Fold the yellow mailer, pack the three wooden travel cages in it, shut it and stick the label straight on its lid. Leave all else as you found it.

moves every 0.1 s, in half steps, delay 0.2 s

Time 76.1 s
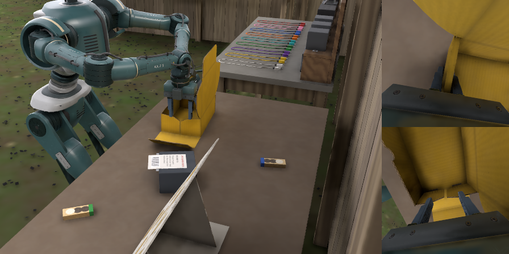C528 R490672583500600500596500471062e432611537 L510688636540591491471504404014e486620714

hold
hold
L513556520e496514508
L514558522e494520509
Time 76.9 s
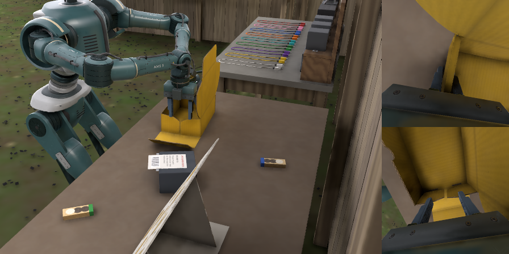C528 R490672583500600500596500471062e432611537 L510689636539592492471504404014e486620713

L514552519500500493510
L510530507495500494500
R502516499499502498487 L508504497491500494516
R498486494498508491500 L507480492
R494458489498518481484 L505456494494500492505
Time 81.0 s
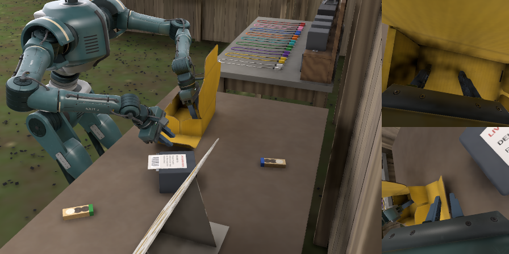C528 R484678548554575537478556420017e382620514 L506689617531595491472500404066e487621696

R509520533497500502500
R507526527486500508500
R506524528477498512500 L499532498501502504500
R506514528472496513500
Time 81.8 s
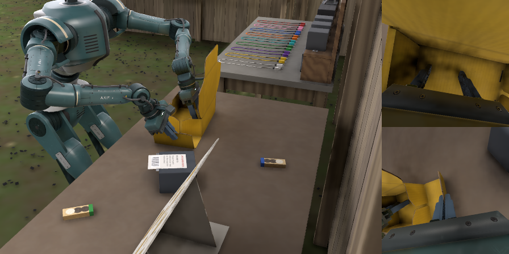C528 R487678558551585517474534409002e394619516 L506689617531595491472500404066e487621696

R513454548477498509500e566472521
R517454560479496508500e574474530
R518458568479498508500e580476538
R520466577479498508500e591474552
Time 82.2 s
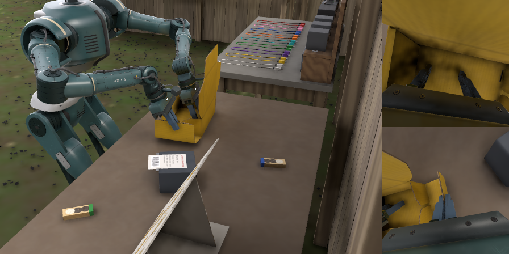C528 R488669563544590497473510404004e408613520 L506689617531595491472500404066e487621696

R520478577480498507508
R514486552
R505488514510500500500
R499476458524500495500
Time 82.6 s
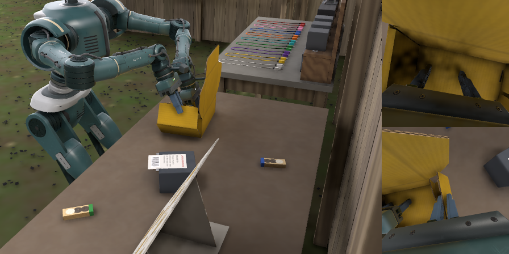C528 R492662578539590480474490404015e424608530 L506689617531595491472500404066e487622696

R493478423531500492494
R488494404531500492500
R487514402527500493493e397510452
R487534405524500495500
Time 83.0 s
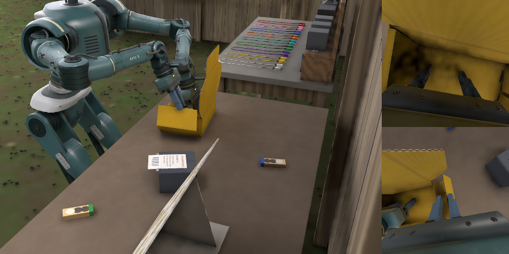C528 R491657570542591492473504404013e414609523 L506689617531595491472500404066e487622696

R487548412521500494495
R491552427515500496500
R493546448510500497500
R497528472
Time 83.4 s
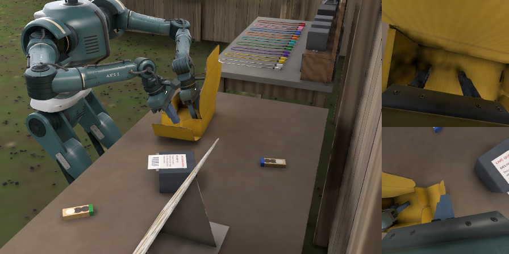C528 R487664549547588510474524407000e391613514 L506689617531595491472500404066e487622696

hold
R503504498
R504504499
hold
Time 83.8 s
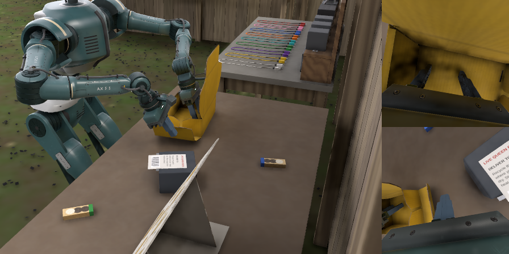C528 R486669544548587513474528407000e389615514 L506689617531595491472500404066e487622696

hold
R504504499
R506506498
hold
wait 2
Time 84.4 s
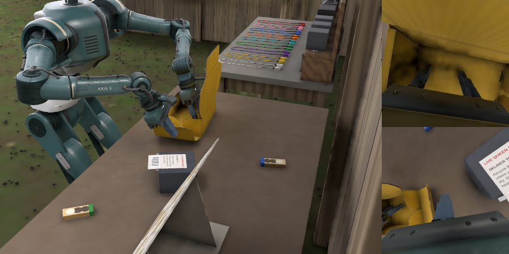C528 R486669544548587513474527407000e389615514 L506689617531595491472500404066e487622696

R507540520513500498500 L500530500
R514576542528500494500 L500528500
R519584563532500493500
R524564572528500491500
R519520558518500494500
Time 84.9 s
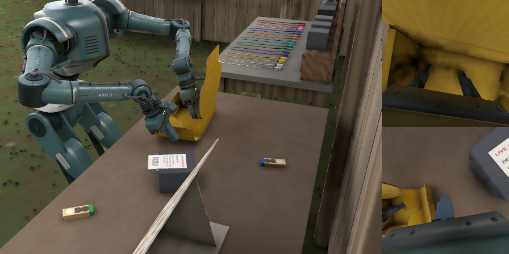C528 R488679549550584523475539412000e391621515 L506689617530595491472500404066e487622696

R512480536506500498512e511490502
R511456529496500501500
R512454533490500503526
R515458544480498507500
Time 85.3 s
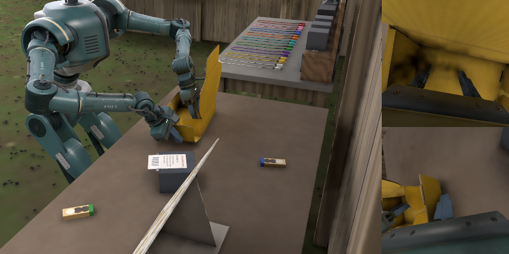C528 R491680560553579531476549416001e394621516 L506689617530595491472500404066e487621696

R517466550468498511526
R518474554464500512500
R518482554461500511521
R518488554461500511500
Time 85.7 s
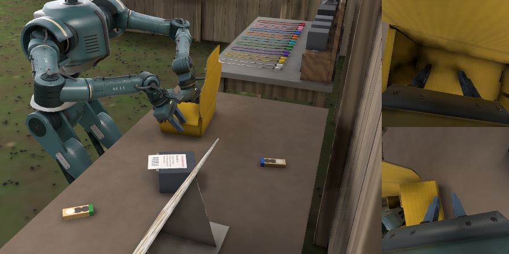C528 R493670568548586518475533409037e406617519 L506689617531595491472500404066e487621696

R518492554463500510516
R518504554473500507500
R516520545482500506500
R510540527491500504500e531508529
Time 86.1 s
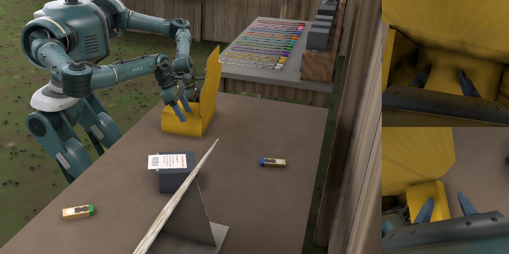C528 R496668580542590494473506404064e423614530 L507689617530595491472500404066e487621696

R507554512497500502487e514518515
R504560502e506520508
R503558498500500500482e501526504
R502550496e501522504
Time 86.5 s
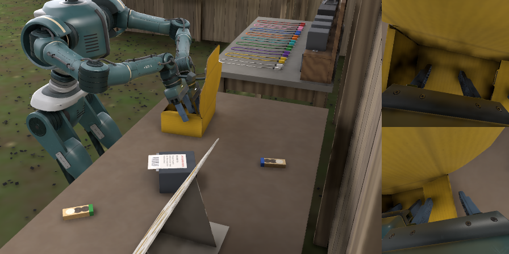C528 R498674585540591489473500404060e428615534 L507689617530595491472500404066e487621695

R502544496500500500494e501518504
R502536496e500514503
R501528494498500501488e500512503
R500516490e497508500
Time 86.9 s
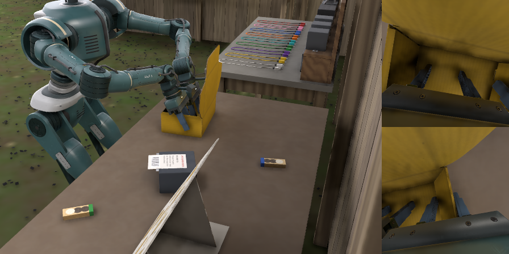C528 R498685585541591489473500404038e428620535 L507689617530595491472500404066e487621696

R498512487497500502490
R498508484496500501490
R498506481496500501490
R498502481496500501490
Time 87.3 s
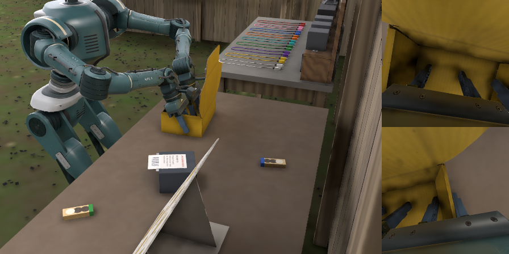C528 R497686584540591487473499404032e428621535 L507689617531595491472500404066e487621696

R498500481496500501490
R499500486494500499490
R502500489494500499490
R502500493496500501491
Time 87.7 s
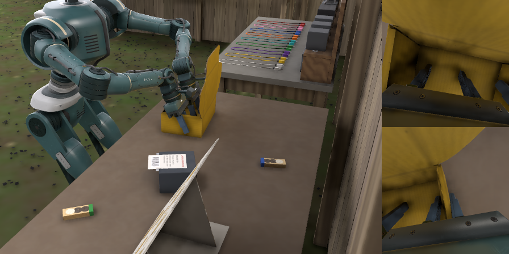C528 R497686582539591487473497404018e427621534 L506689617530595491472500404066e487621695

R502500493497500500492
R504500495496502501493
R502500496496502501494
R503500498496500501494
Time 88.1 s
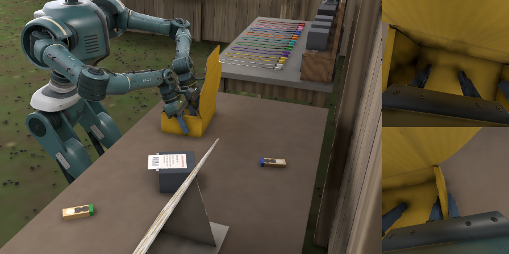C528 R497686582540591487474498404011e426621533 L506689617530595491472500404066e487621695

R503500498494500502495
R504500499494502502495
hold
hold
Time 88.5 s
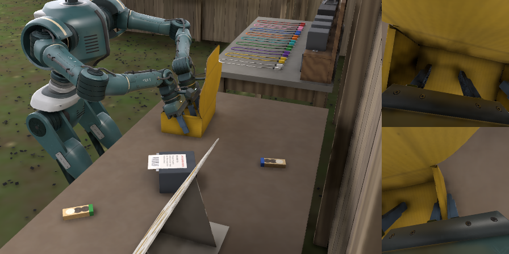C528 R496686581540591487474498404009e426621533 L506689617530595491472500404066e487621696

hold
hold
hold
R502504493494500502510
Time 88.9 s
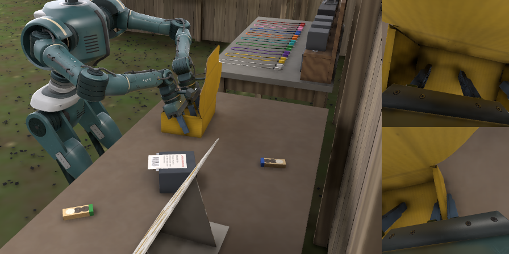C528 R497686581540591487473498404009e426621533 L506689617530595491472500404066e487621696

R500510490494500502505
R499518488
R498526491
R499536488
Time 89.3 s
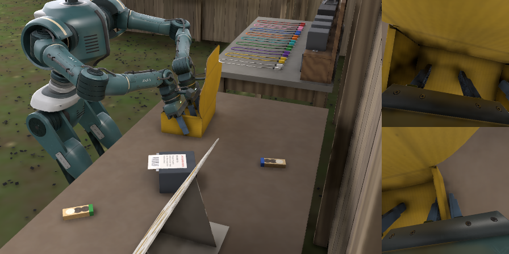C528 R497686581540591486474497404015e426621533 L506689617531595491472500404066e487621695

R498546484
R497554480
R495560476
R497562475
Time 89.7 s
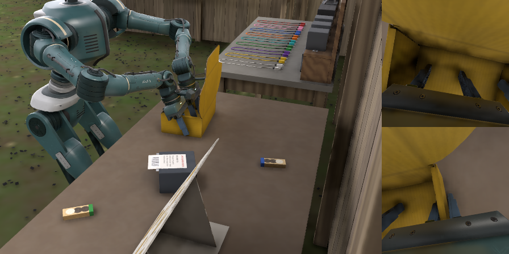C528 R497688581540591487474497403014e426622533 L506689617531595491472500404066e487621695

hold
hold
R502532489501502494509e495506496 L500514503502500506500
R506506501505502494515 L500494503502498506500
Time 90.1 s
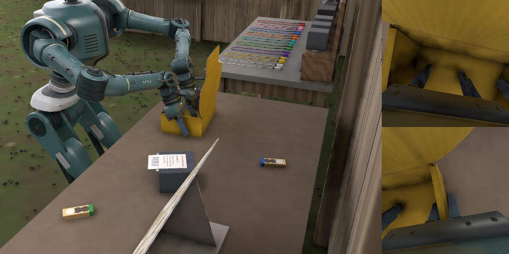C528 R496688581538592487474497403015e426622534 L506689617531594491472500404066e487621695

R507482502 L500462503
R507458502501500492510 L502424499
R504424505 L502400499e506446508
R500404497 L498396501e505440506
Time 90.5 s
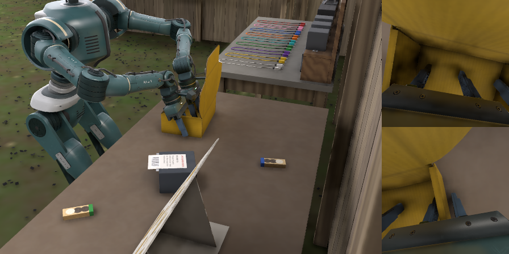C528 R497686581538592489473500404033e426620532 L507684617529595492472500404066e488618696

R494404472500500503500 L492398509500500503500e504444512
R487418445502502509500 L482404519502502506500
R479442421504504515500 L463420535504504509500
R477464405505506516500 L445438551504506512500
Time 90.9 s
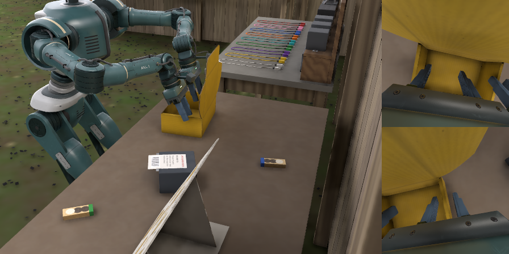C528 R496667577538592489473500404036e422610528 L506662619528596492472500404066e489606699

R474478397504506519500 L437450562504506515500
R472484396504506519500 L433456567505508516500
R471486397506504521500e459484478 L430458567506508515500e490478550
R469486401506504521500 L432460566506506515500e488480551
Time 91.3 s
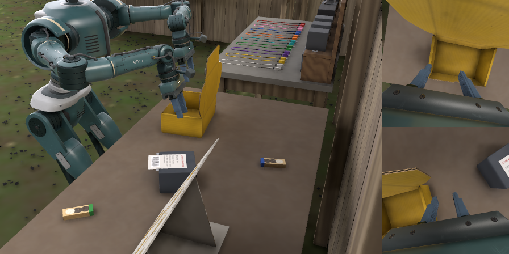C528 R491659558526596491469499405036e412607522 L494649630519598493468500405066e487601710

R474474427504500515500 L440466557505506514500e488482544
R481468457504498509500 L453474545504506512500
R491478482502498503500 L473486525503502508500
R498494494
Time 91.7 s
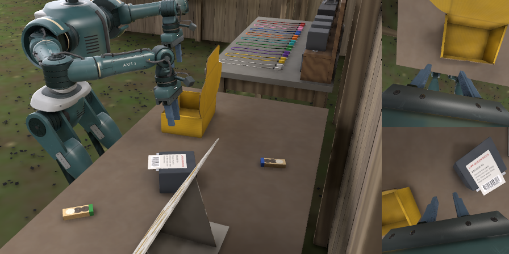C528 R485654540514599494468499405036e406604519 L481641643510599496463500407066e485597719

L500502500
hold
hold
hold
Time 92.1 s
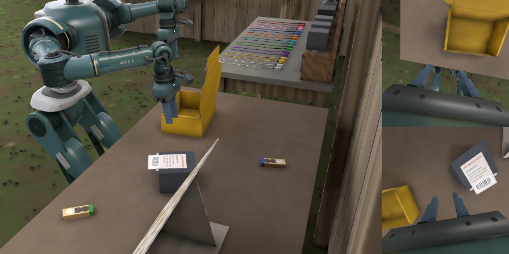C528 R485652538513599495469500405036e406604519 L479639645507600497463500407066e485597720

R498500501
R496500501 L497500500
hold
hold
hold
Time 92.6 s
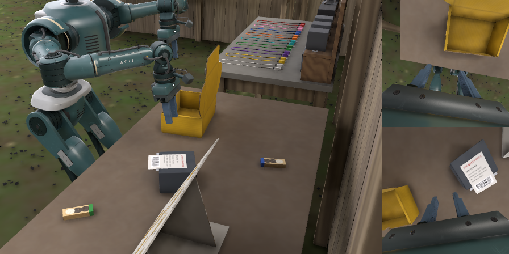C528 R484652539513599495469500405036e405604519 L479639645507600497463500407066e485597720

B503498503
R500500500 B513493513
L502500499 B527487526
B540481539
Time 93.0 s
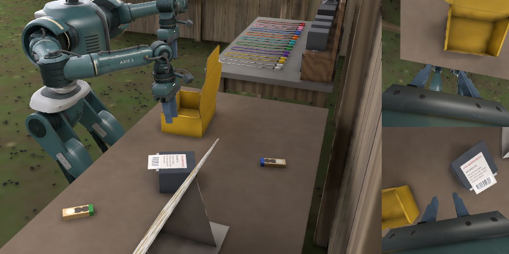C528 R486652539514599495470500405036e408604517 L480639645508600497464500407066e485597720

B547478545
B548478546
B542481541
B531486530
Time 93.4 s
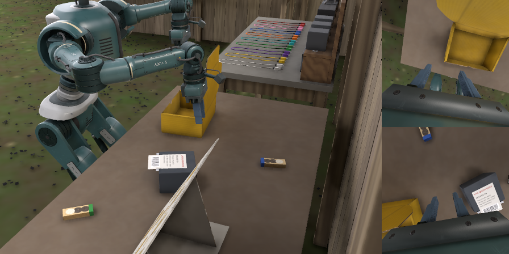C528 R515652538514599497482500402036e439604508 L495639643508600498476500403066e491597718

B516492515
hold
hold
hold
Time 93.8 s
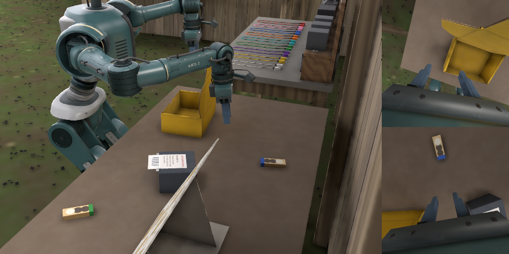C528 R528652540514599498488500401036e455604505 L502639643508600499482500402066e494597718

hold
hold
hold
R524510495500500497504
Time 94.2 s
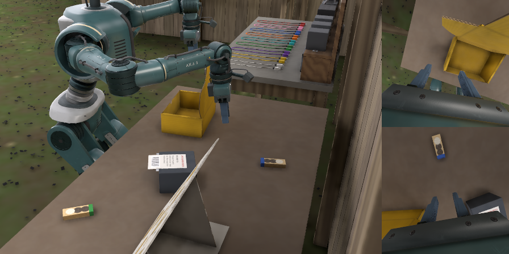C528 R527652540514599498487500401036e454604505 L502639643508600499482500402066e493597718

R550522490500498493511
R572534486498498491500
R585538484498498487503
R593540481499498486500
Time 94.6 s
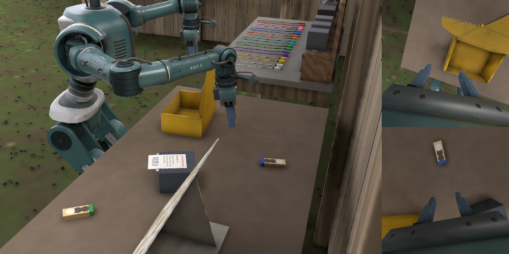C528 R536656538518598498488500401047e458606508 L502639643508600499482500402066e493597718

R594542480499498486500
R590550483498498487500e546518548
R582556486499498488500
R560556490498498491500
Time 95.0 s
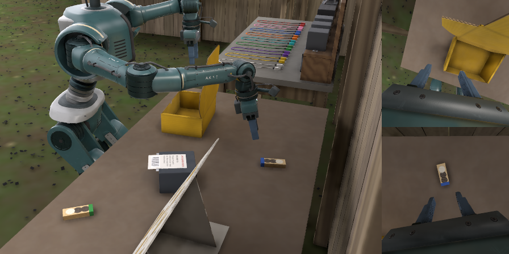C528 R556666534527596497490500401050e468610517 L502639643508600499482500402066e493597718

R537552493
R518532497
hold
hold
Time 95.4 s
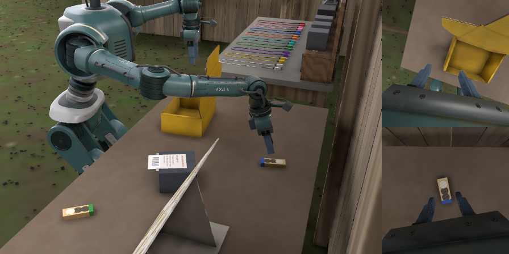C528 R565676533530595497491500400050e474616525 L502639643508600499482500402066e493597718

hold
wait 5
R503514500
R508532501500502500500
R511550502
